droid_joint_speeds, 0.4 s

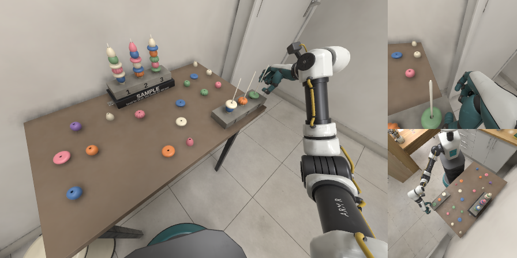R joints 57 46 91 54 -89 30, 630 -442 65, 13 41 -90, 95 -31 -1, 31, tips 15 15 107, 16 79 108, 6 44 74, -10 42 65, -22 40 58. Torso joints 138. Base. Head -14 37. Camera 206 -26 409, 59 -19 -79, -24 -97 6

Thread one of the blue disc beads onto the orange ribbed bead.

[0.73, -0.54, -0.82, -0.71, 0.00, -0.19, 0.67, 0.000, 0.000, 0.000, 0.000, 0.000, 0.000, 0.000, 0.000, 0.000, 0.000, -0.003, 0.002, -0.001, -0.003, 0.002, 0.000, 0.000, 0.000, 0.000, 0.00, 0.00]
